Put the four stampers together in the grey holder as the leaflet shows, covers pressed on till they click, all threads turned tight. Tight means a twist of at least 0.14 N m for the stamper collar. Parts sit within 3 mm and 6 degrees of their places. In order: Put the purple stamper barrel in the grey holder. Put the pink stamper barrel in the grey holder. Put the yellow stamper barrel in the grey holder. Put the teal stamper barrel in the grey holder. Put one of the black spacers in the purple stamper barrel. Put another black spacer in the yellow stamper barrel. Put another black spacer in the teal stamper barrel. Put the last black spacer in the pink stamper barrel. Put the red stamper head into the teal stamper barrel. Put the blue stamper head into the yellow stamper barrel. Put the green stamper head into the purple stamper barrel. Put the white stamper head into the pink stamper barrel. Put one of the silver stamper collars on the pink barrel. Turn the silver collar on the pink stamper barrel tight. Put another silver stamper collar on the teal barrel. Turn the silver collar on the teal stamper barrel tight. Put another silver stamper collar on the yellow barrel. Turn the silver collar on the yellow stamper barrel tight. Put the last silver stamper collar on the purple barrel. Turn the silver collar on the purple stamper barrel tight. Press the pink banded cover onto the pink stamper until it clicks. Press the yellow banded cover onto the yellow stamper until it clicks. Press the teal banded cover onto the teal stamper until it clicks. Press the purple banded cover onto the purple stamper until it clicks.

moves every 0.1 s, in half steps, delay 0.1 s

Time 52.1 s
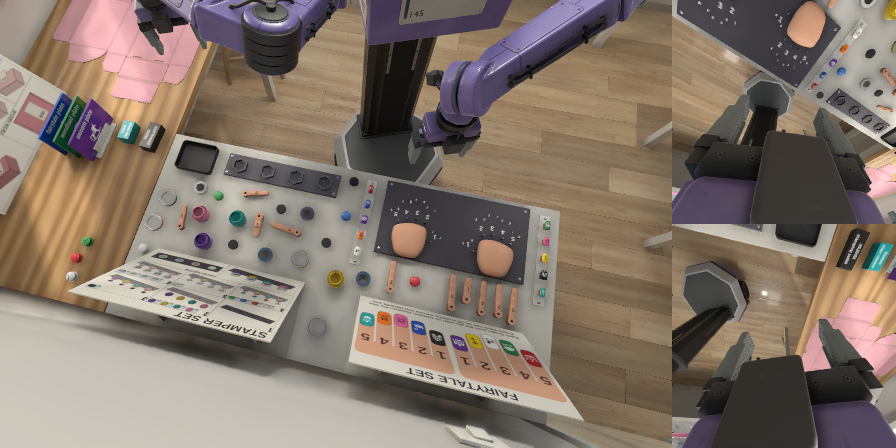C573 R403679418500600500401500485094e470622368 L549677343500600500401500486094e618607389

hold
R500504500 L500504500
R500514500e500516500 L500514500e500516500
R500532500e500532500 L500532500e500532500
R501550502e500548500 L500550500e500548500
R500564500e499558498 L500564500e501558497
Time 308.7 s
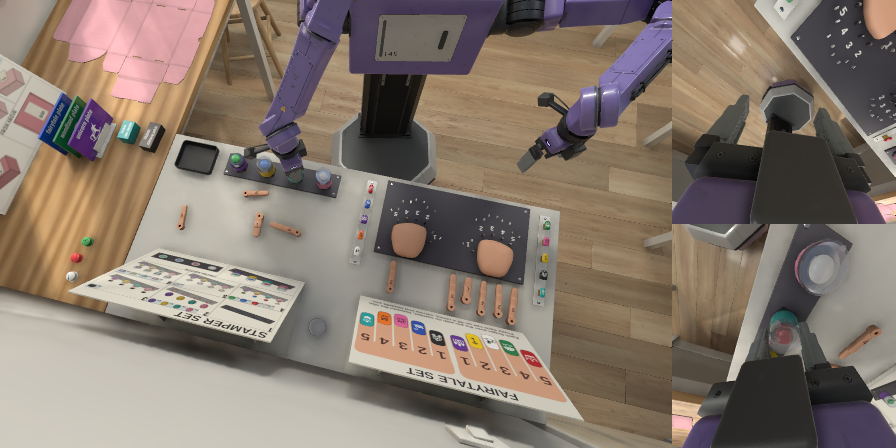C573 R465733360500600500537500407054e502616402 L620708354500600500407500462094e675654418

hold
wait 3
R500482500500524500500e499490513 L503510483499494499466
R499462499500548500500e503484525 L506520460497486497500
R492438497500572500500e501476538 L512534429496478496500
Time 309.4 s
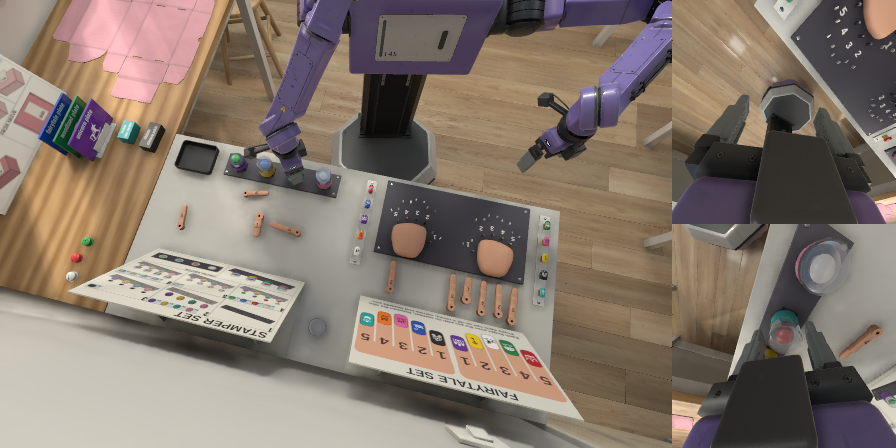C573 R465732360500600500532500405057e502615403 L620708353500600500408500461067e674653417

R479426498500584500500e505478542 L515546407494474497500
R462424498500592500500e501484533 L519554388494472497500
R448434498500594500500e500492517 L520560381493472496500
R443450497501590499500e497500500 L520560378493472496500
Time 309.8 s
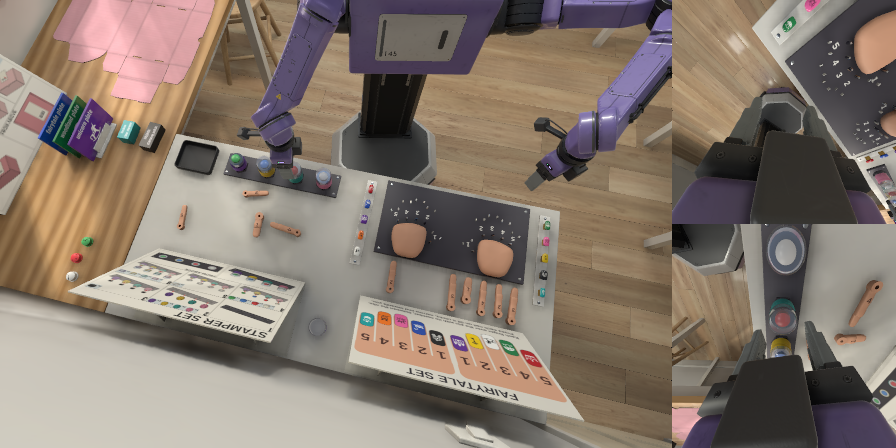C573 R461721360500600500488500401057e503612409 L623715339502600498414501449060e668649407

R449468497503578500500e497504489 L519558386492472497500
R466484497503554500500e497506489 L516550402492474497500
R482492499501530501500e500504492 L513538425492476497500
L507524453493484499500
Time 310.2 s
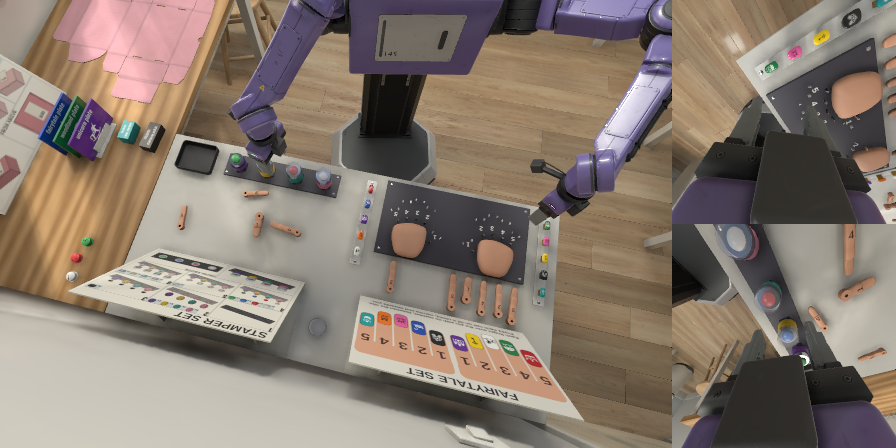C573 R454716360500600500452500412057e502613408 L625723323505600496422501438060e663649397

L504510476
hold
hold
hold
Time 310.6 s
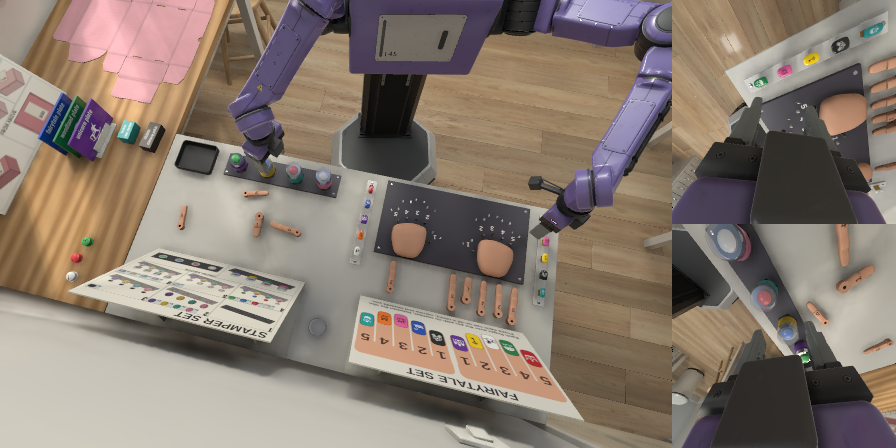C573 R453716360500600500447500415057e503613408 L626726317506600494426500432060e660650393

hold
B501500498
B502500490
B504500479
R497502500 L496500499 B507500466
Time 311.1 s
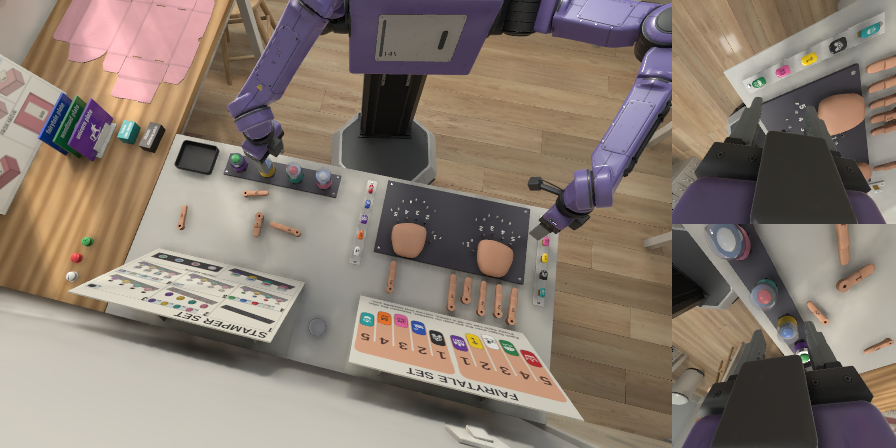C573 R453715360500600500446500416057e502613408 L625726316506600493426500433060e660650392

B509500456
R497502500 B511499446
L497500497 B513499438
R498500503 B514499431
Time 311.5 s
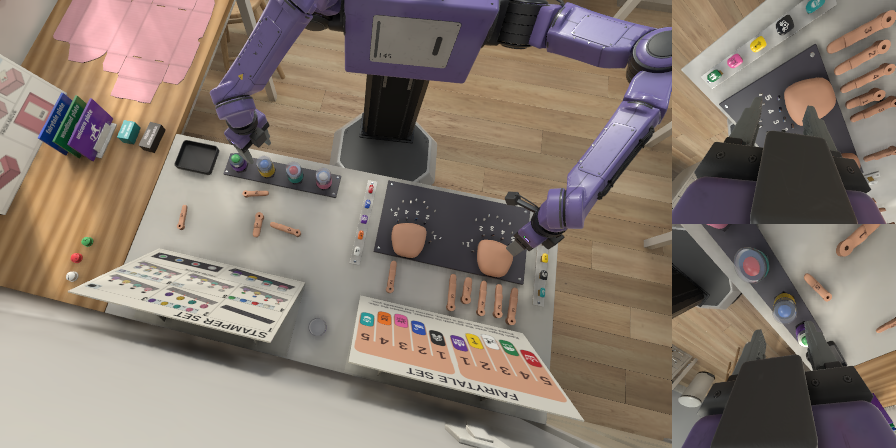C573 R439716371500600500435500424057e494613411 L604726302505600493417500444060e646650369

B515499426
L497500501 B516499421
B517499418
B517499417
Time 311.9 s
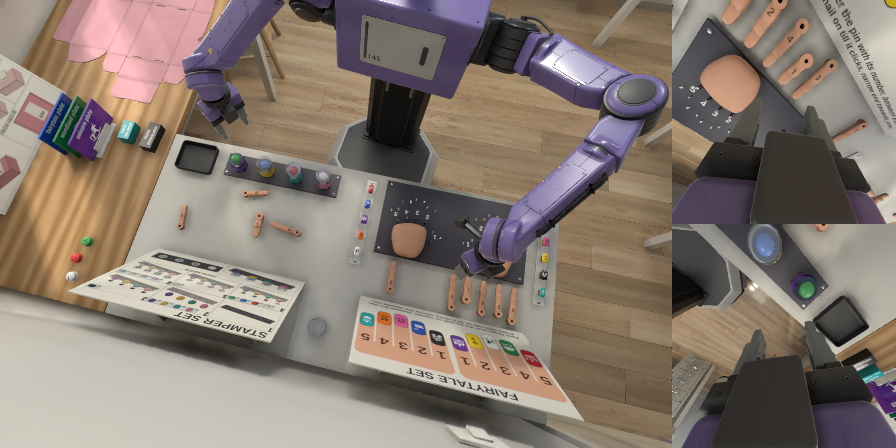C573 R422716390500600500420500440057e484613417 L568726287503600492407500464060e623650342

B517499418
B517499420
B516499424
B515499429
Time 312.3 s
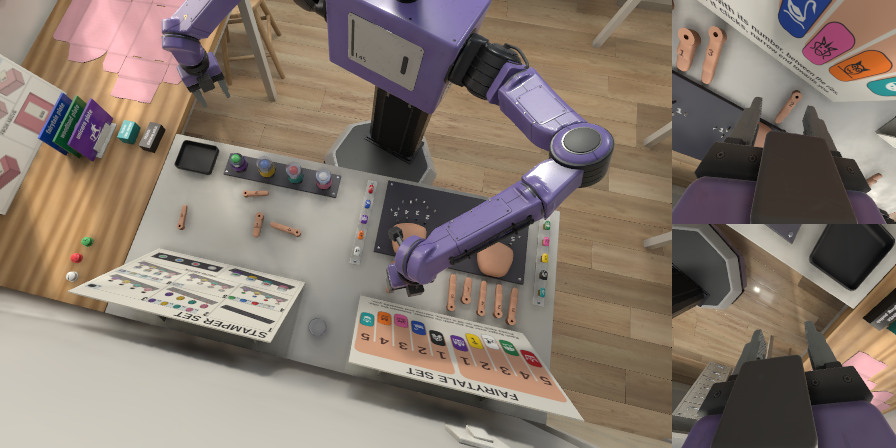C573 R410716411500600500409500458057e477613424 L531726280501600491401500484060e601650325

B513499437
B511499445
R502498500 B509499455
L504500500 B508500465
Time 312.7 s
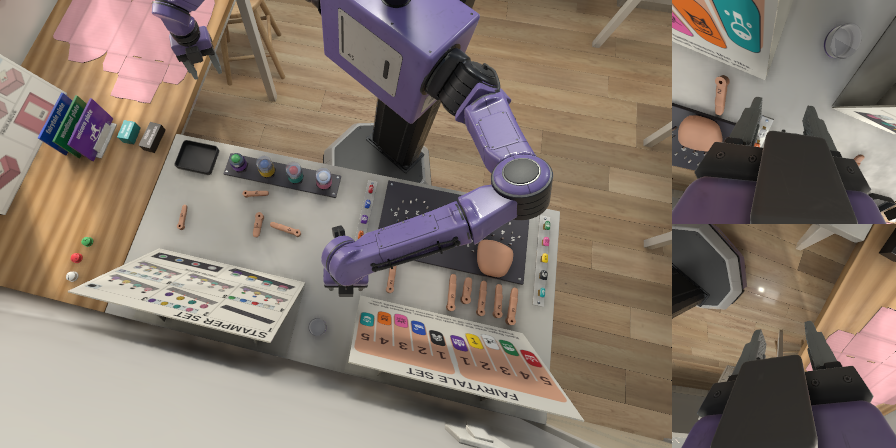C573 R402716434500600500403500477057e471613433 L494726281500600491400500504060e570650310

R502498498 B506500476
L504500498 B503500487
R502500496 L504500498
hold
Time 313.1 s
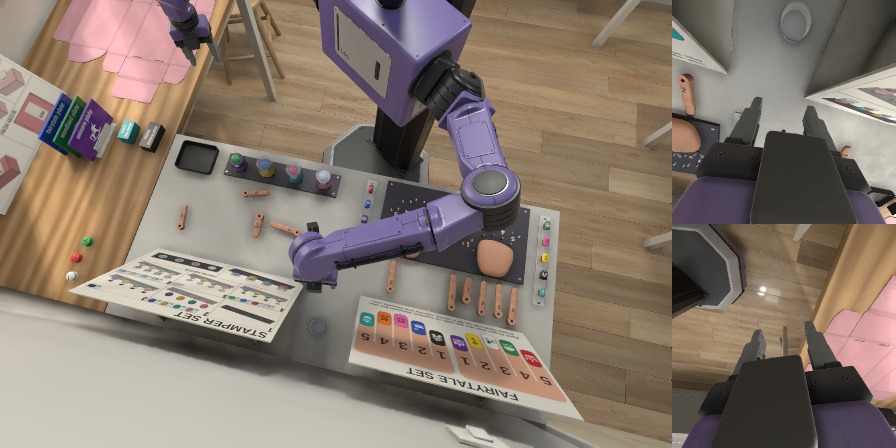C573 R401716440500600500401500483057e470613435 L484726283499600491401500510060e563650308

L504498500
hold
hold
hold
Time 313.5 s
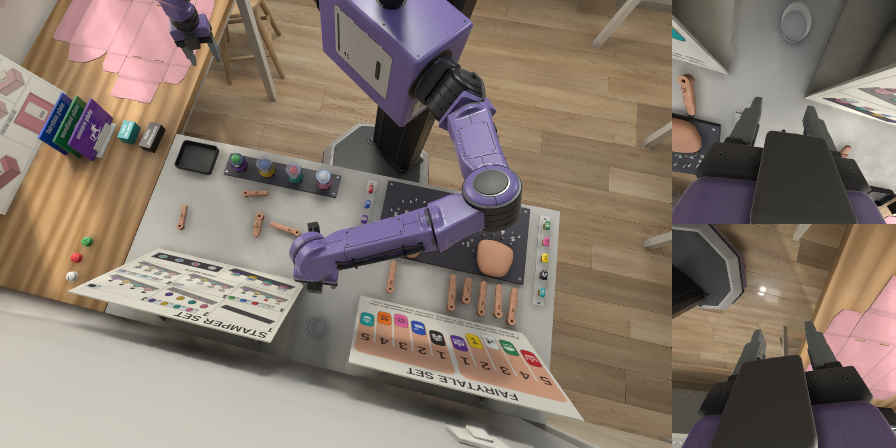C573 R401716440500600500401500483057e470613435 L484726282499600491401500510060e564650308

hold
L505504480
L508508456
L510516421
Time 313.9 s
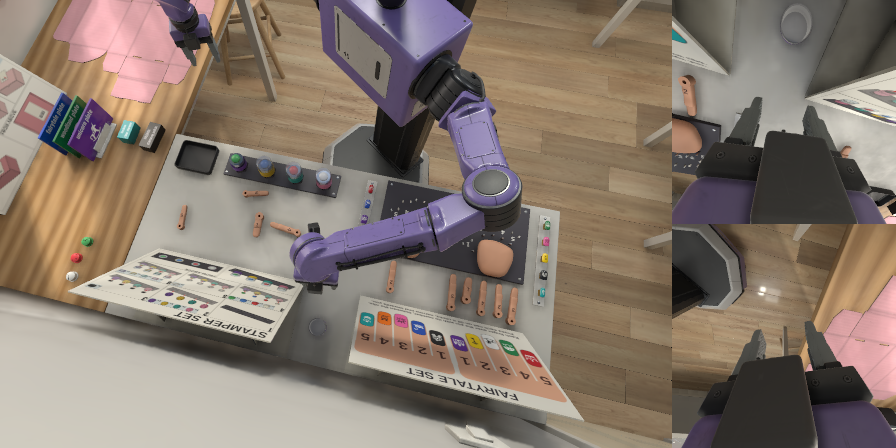C573 R401716440500600500401500483057e470613435 L485726281499600491401500510060e564650308

L506520397
L495522382
L483524383500498500500
L479528409
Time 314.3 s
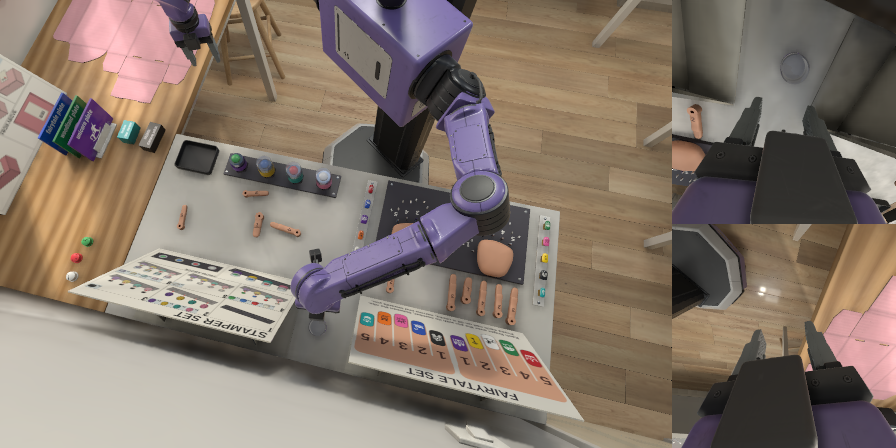C573 R401716440500600500401500483057e470613435 L485729266499600492401500510060e560653307

L481532441
L488526471
hold
hold
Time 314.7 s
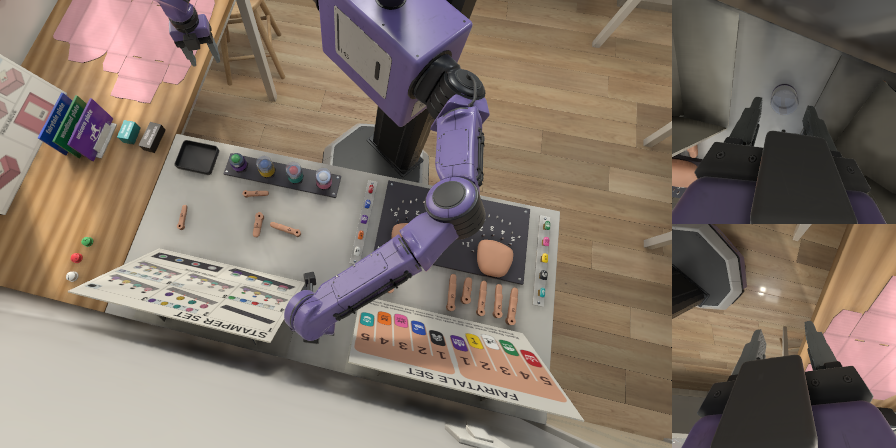C573 R401716440500600500401500483057e470613435 L483734256499600492400500510060e550658306

L500500498
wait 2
L500514500
L500526502
L500540502
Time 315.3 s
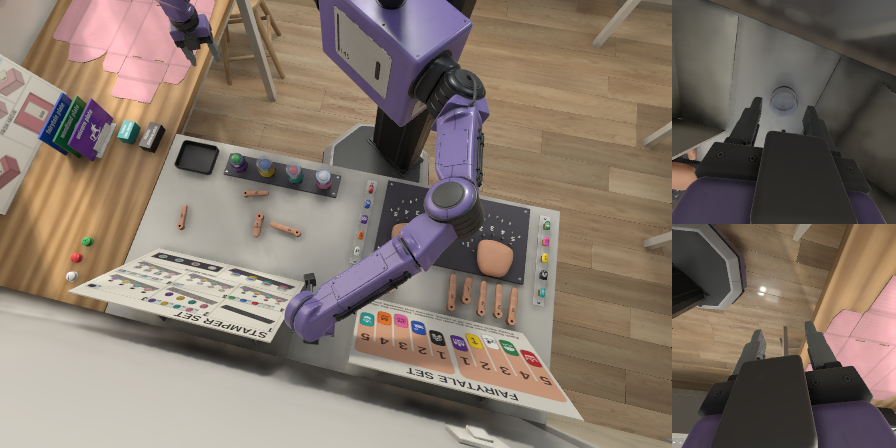C573 R401716440500600500401500483057e470613435 L482735255499600492400500510060e550659306

L498542500
L498536500
L500526500
L500514502
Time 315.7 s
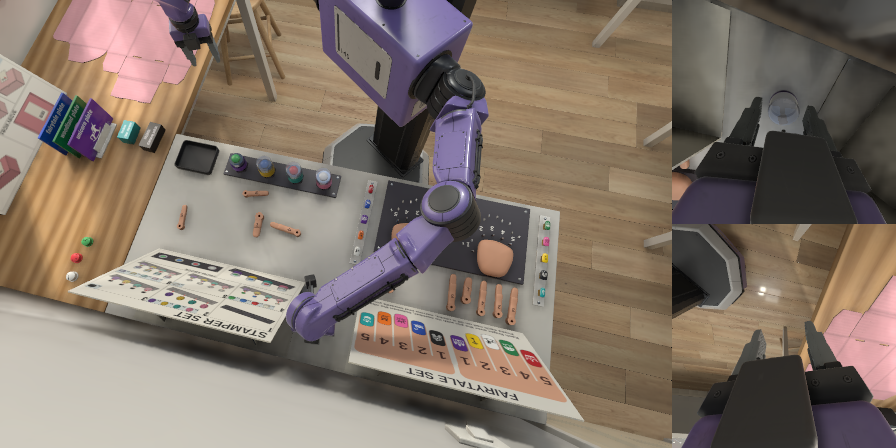C573 R401716440500600500401500483057e470613435 L482741256499600492400500510060e549662306

hold
hold
L500500500500500500460
L500500500500500500460
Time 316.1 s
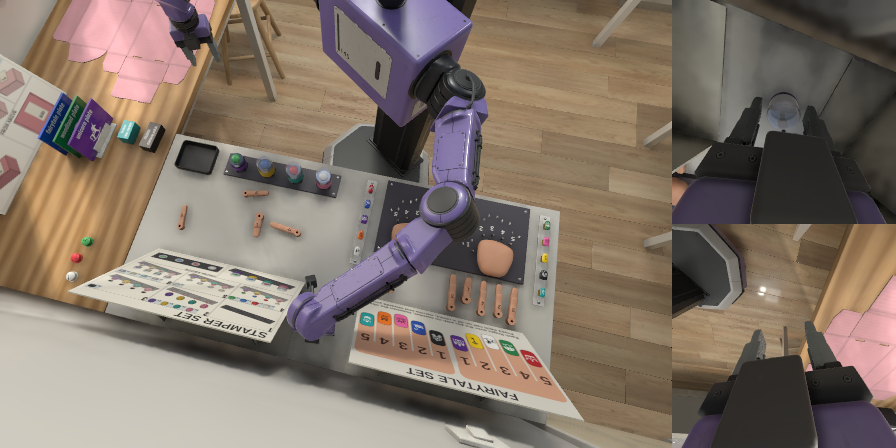C573 R401716440500600500401500483057e470613435 L482742256499600492400500510059e549662306

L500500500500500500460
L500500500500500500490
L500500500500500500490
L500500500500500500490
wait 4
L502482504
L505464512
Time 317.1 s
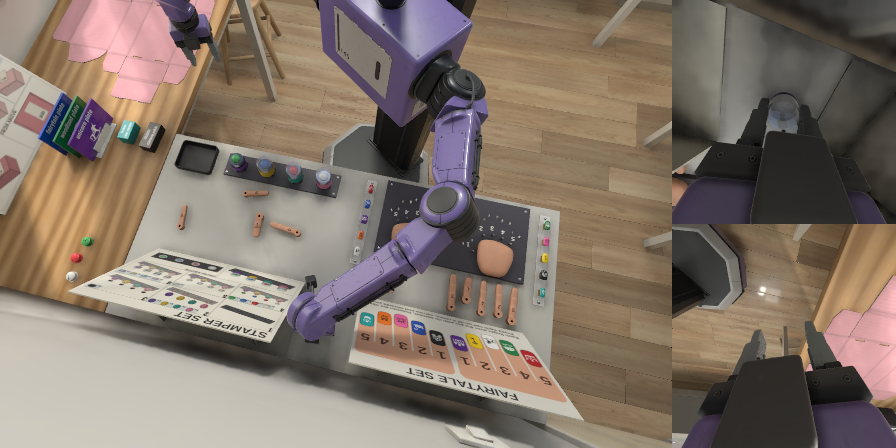C573 R401716440500600500401500483057e470613435 L482742256499600492400500510043e549662306

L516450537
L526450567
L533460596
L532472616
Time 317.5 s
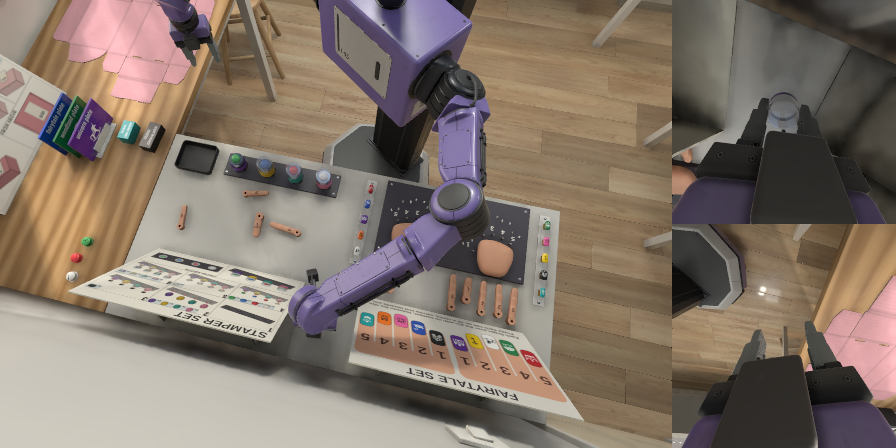C573 R401716440500600500401500483057e470613435 L485736262499600491400500510043e558656306

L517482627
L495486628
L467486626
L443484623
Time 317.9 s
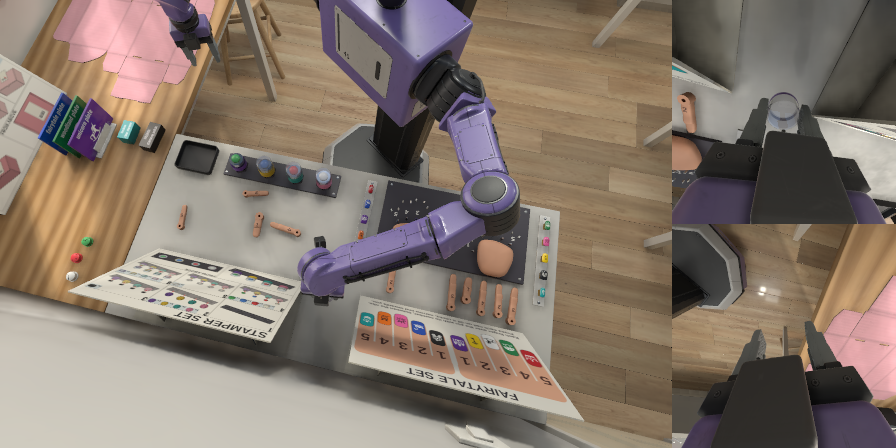C573 R401716440500600500401500483057e470613435 L487732281499600491400500509044e565652307

L425486620
L417486621
L414486619
L412486619
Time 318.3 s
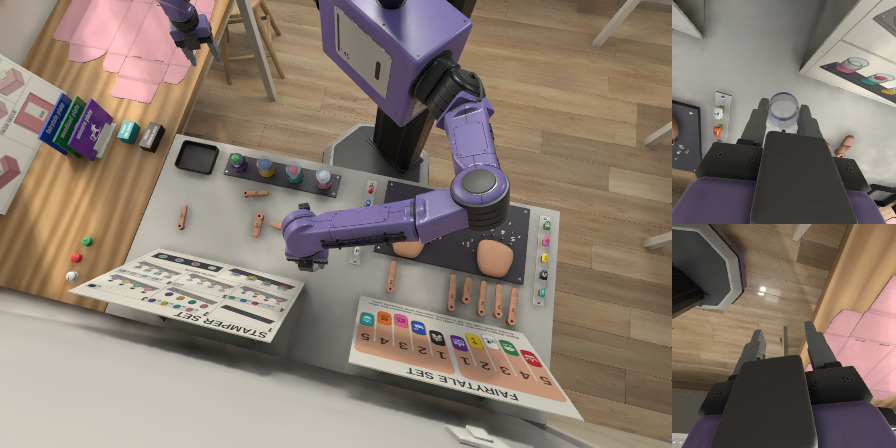C573 R401716440500600500401500483057e470613435 L477730297499600491400500509043e557649308

L412486619
L412486619
L412486617
L412486617
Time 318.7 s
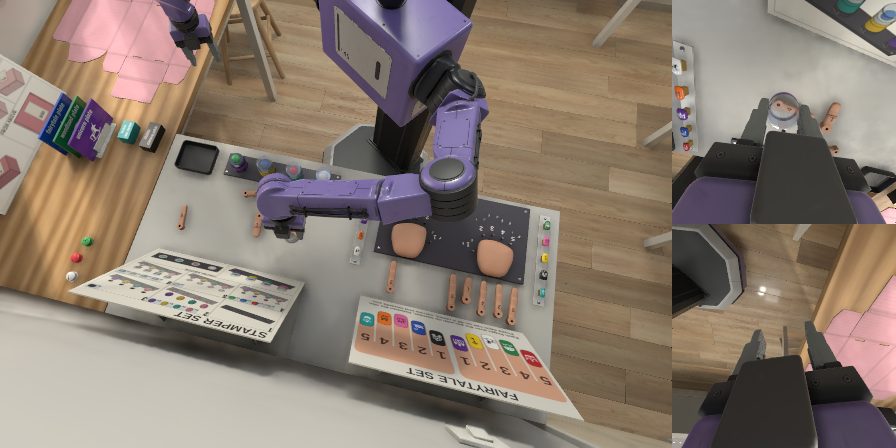C573 R401716440500600500401500483057e470613435 L462728318500600491400500509043e539646313

L410486617
L410486619
L410486619
L412484619
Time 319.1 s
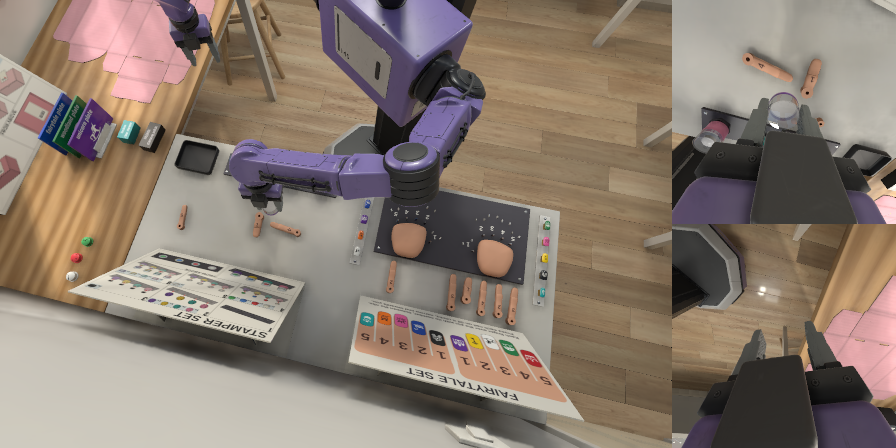C573 R401716440500600500401500483057e470613435 L450726335500600491400501509043e527646319

L412486619
L412484617
L412486615
L418488609
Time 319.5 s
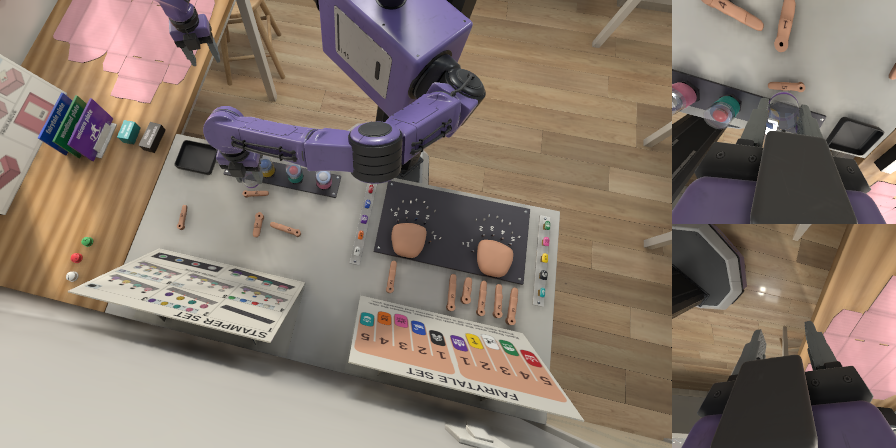C573 R401716440500600500401500483057e470613435 L434723356500600491400501509043e509648334

L435498586
L457510558
L478512529
hold
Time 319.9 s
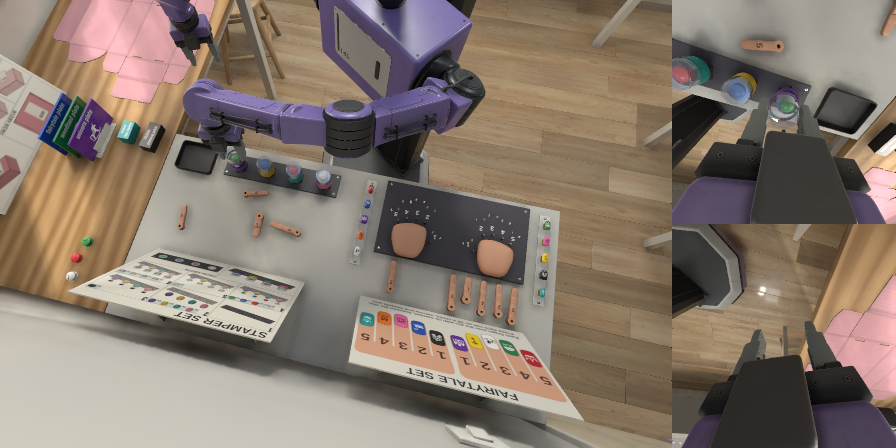C573 R401716440500600500401500483057e470613435 L424723369500600491400500510043e501651344

L496504502
hold
hold
hold
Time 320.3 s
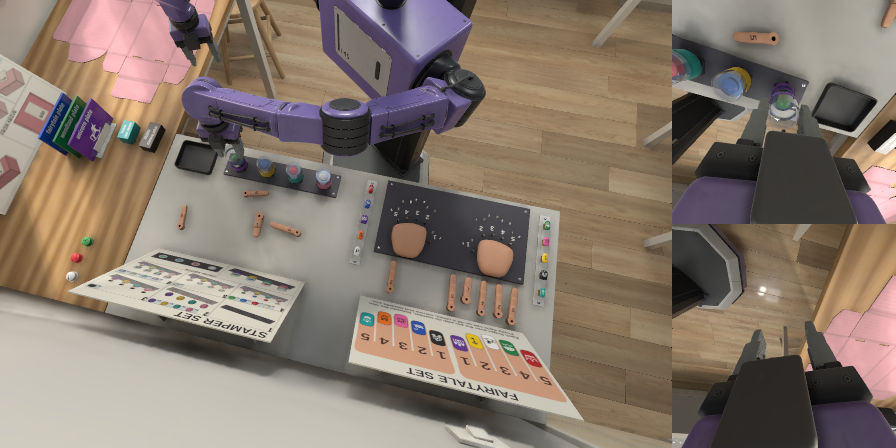C573 R401716440500600500401500483057e470613435 L423724370499600492400500510043e500651345

L500512500498500500500
L500524500
L500530502498504500500
L500528500498510500500
L500520500500522500500
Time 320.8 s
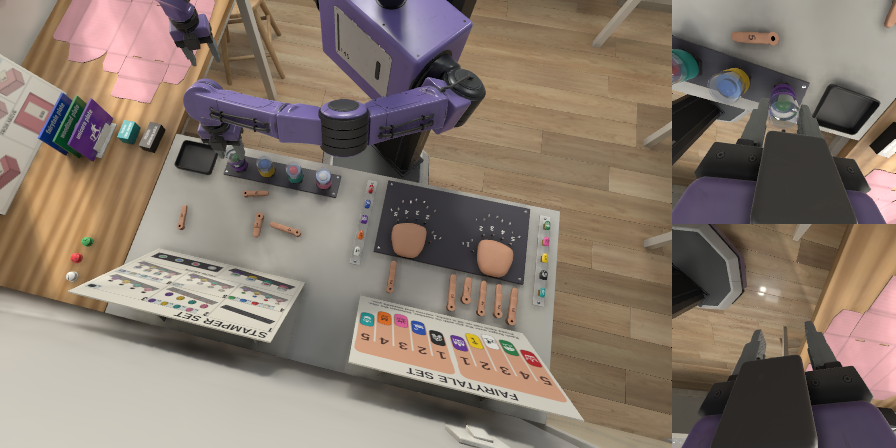C573 R401716440500600500401500483057e470613435 L423727370499600491400500510043e500653345

L502514500500534500500
L500510500500544500500
L500510500500550500500
L500514500500550500500
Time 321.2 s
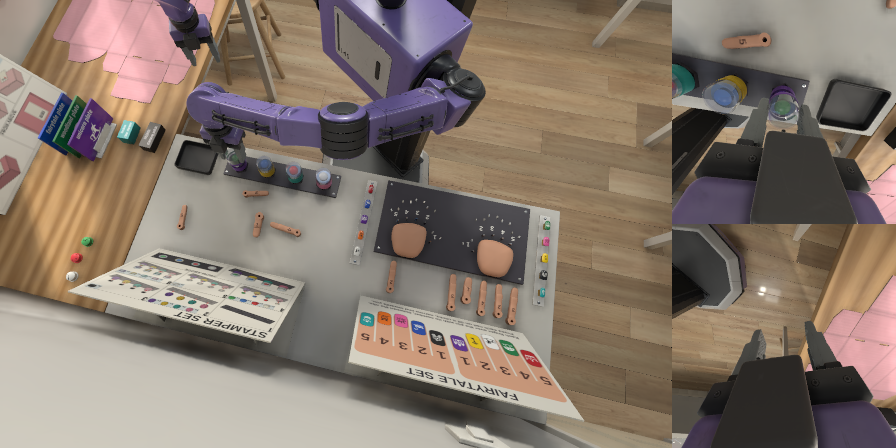C573 R401716440500600500401500483057e470613435 L423729370497600491403500525043e500654344

L500516498500546500500
L498516498500532500500
L498516498500520502500
hold
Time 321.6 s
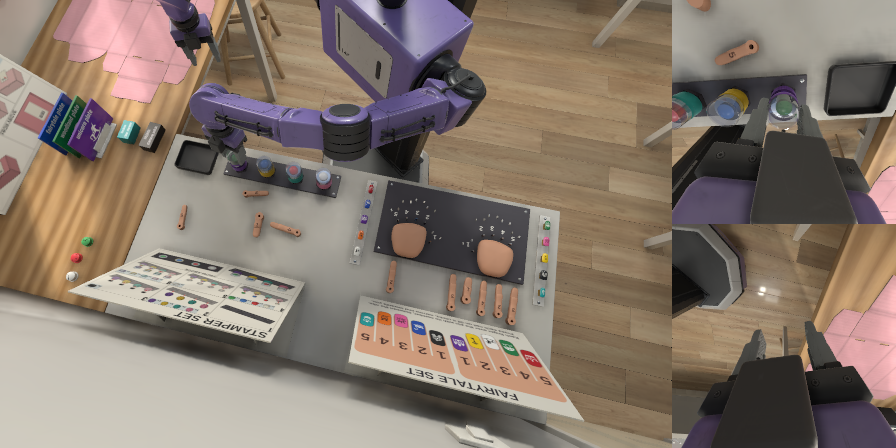C573 R401716440500600500401500483057e470613435 L423731370495600492413500549043e500655342

hold
hold
hold
hold
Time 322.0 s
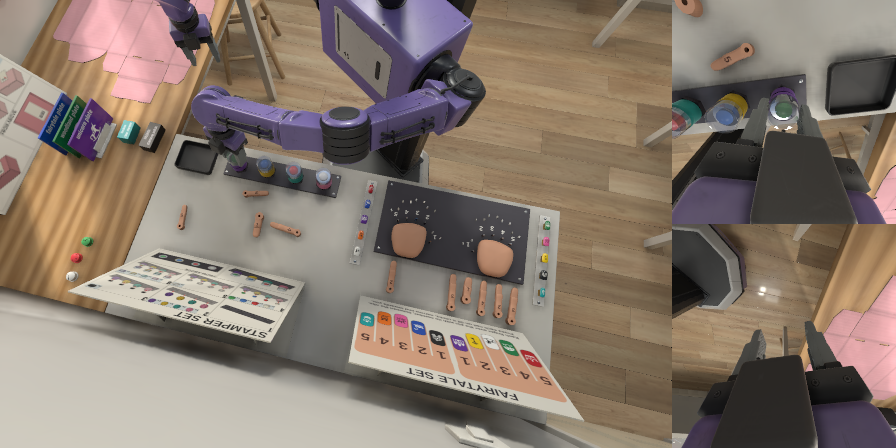C573 R401716440500600500401500483057e470613435 L423731370494600492414499551043e501654342

L500510500
L500518500
L500524500
L500524500
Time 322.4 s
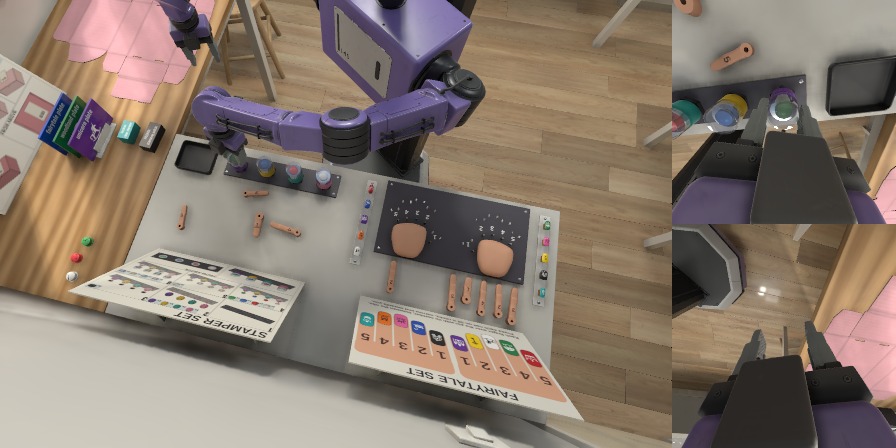C573 R401716440500600500401500483057e470613435 L423733370495600492414499551043e500655342

L500524500
hold
L498514498500500498500
L500504500
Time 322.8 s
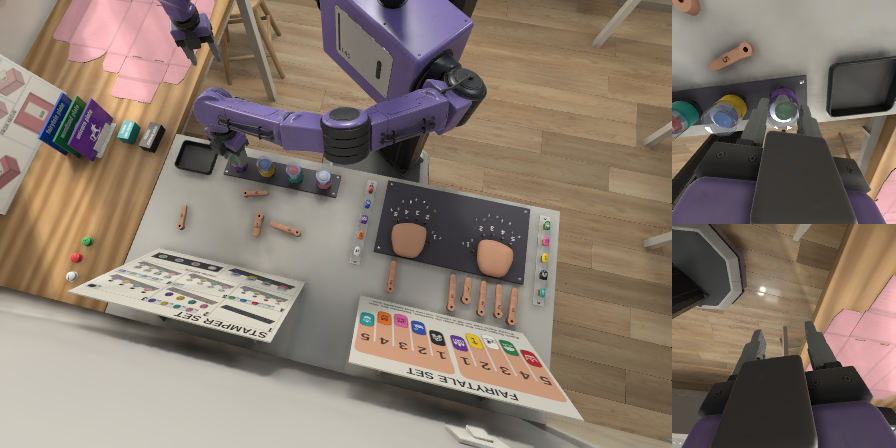C573 R402716440500600500401500483057e470613435 L423733370494599492414499551043e500656342

L500498500
L500492500
hold
L500492500
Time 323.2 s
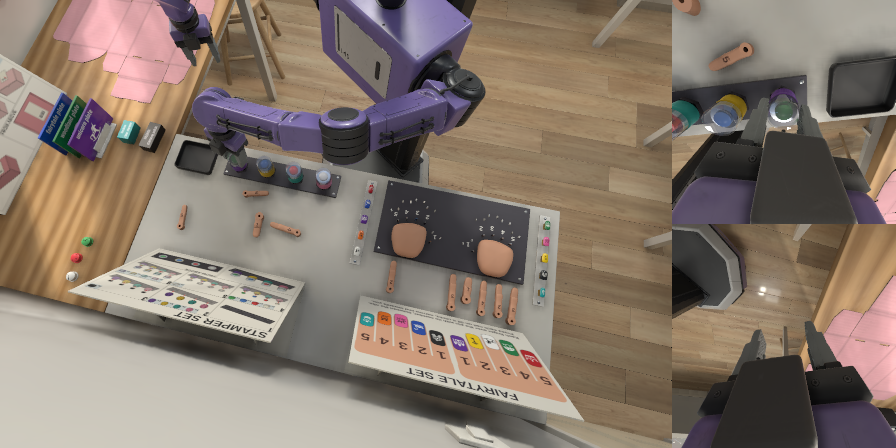C573 R401716440500600500401500483057e470613435 L423733370495600492414500551043e500655342

L500494500
hold
hold
hold
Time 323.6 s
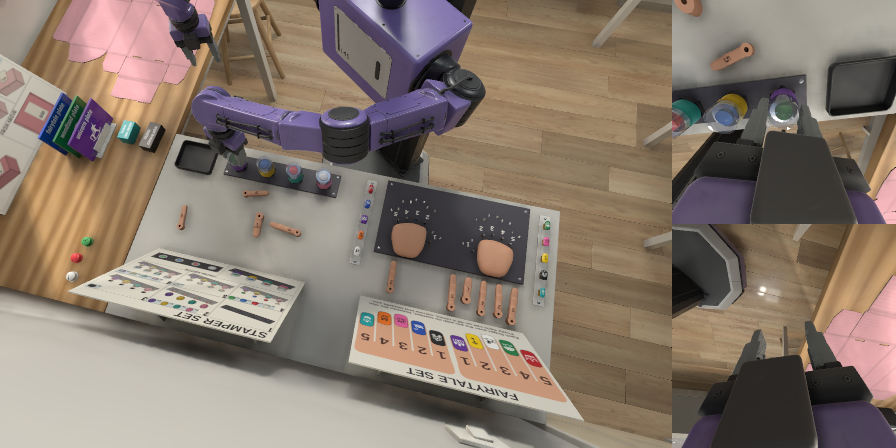C573 R401716440500600500401500483057e470613435 L423732370495600492414500551043e500655342

L500504500
L500508500
hold
L500506500500500500515
hold
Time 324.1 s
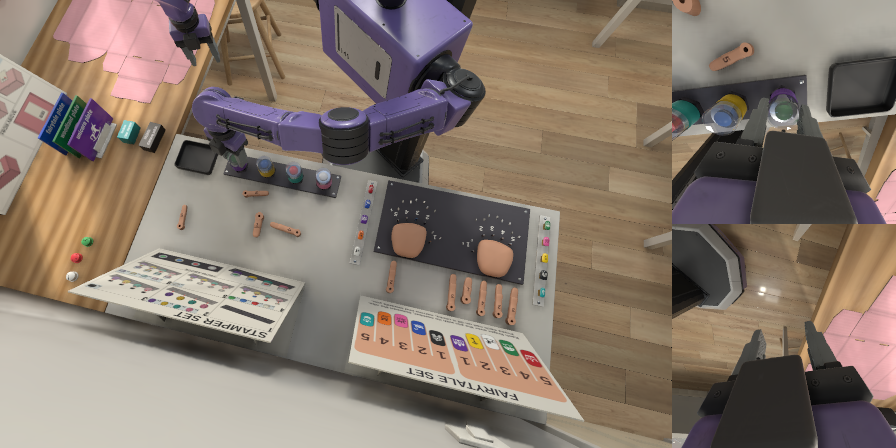C573 R401716440500600500401500483057e470613435 L423733370495600492414500551045e500655342

hold
hold
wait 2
L500480500
L500458500
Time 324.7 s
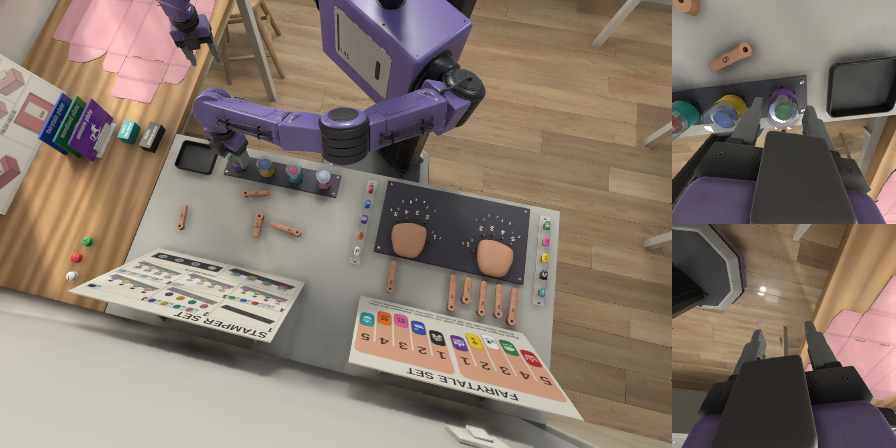C573 R401716440500600500401500483057e470613435 L423733370495600492414500551058e500655342

L506430494
L513412485
L530410464
L545420447
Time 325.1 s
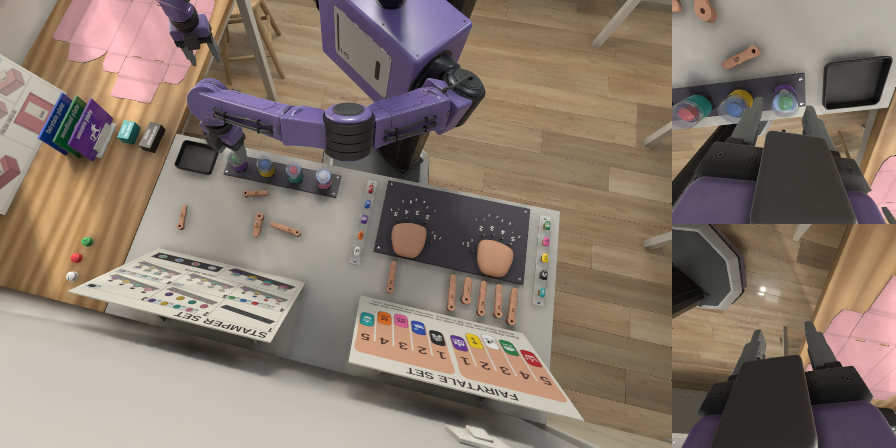C573 R401716440500600500401500483057e470613435 L425721368495599492414500551058e504649341

L551440439
L547456445
L532474464
L517486481
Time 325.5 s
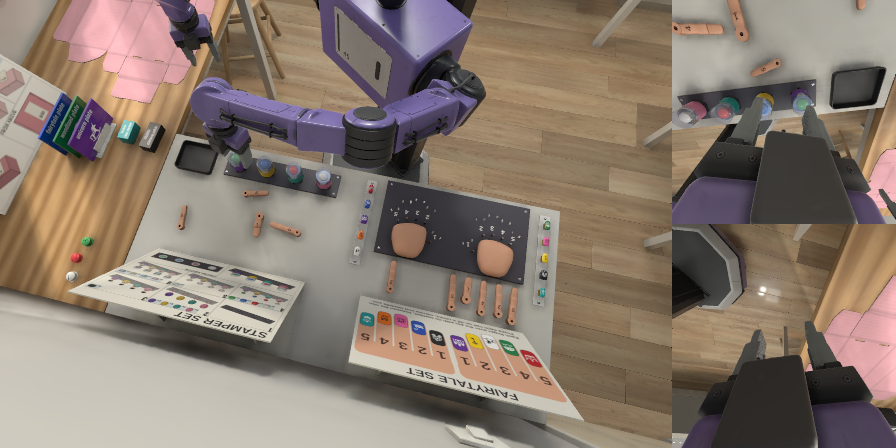C573 R401716440500600500401500483057e470613435 L432713360494599492414499551058e511644335

hold
hold
hold
hold
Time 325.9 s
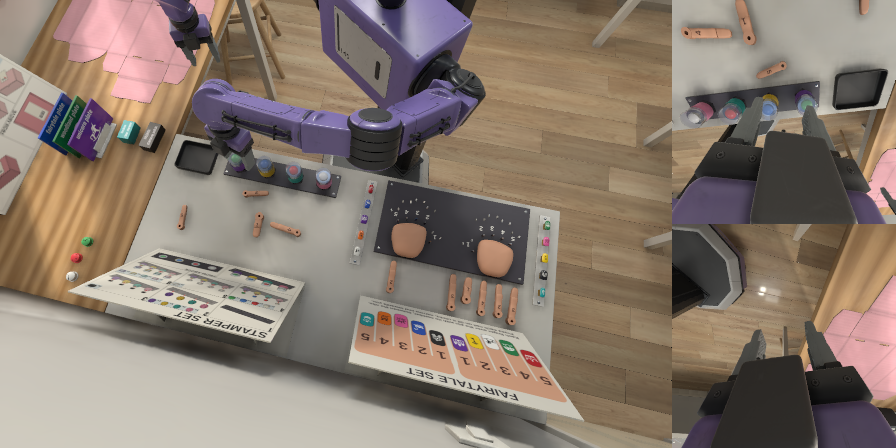C573 R401716440500600500401500483057e470613435 L433712359495600492414500551058e513642333

hold
hold
hold
hold
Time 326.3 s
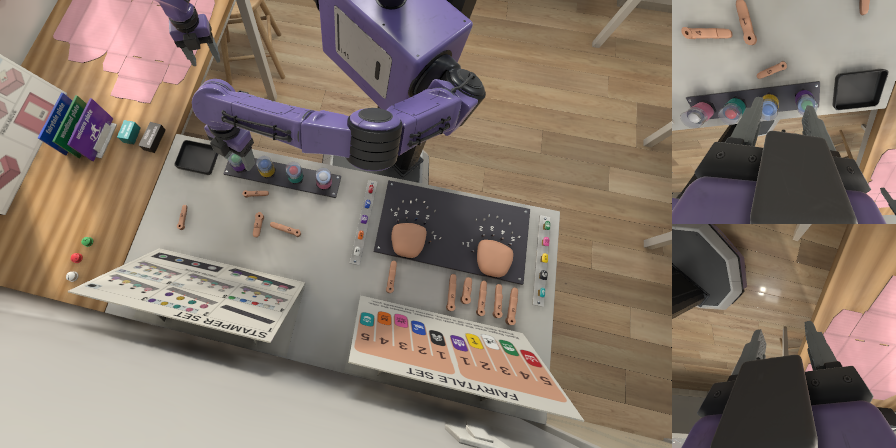C573 R401716440500600500401500483057e470613435 L433712359495600492414500551058e513642333

hold
hold
hold
hold
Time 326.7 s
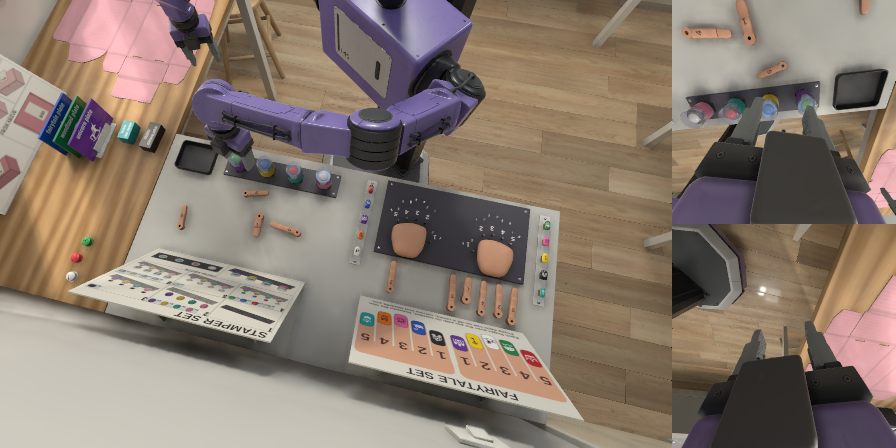C573 R401716440500600500401500483057e470613435 L433712359495600492414500551058e513642333

done
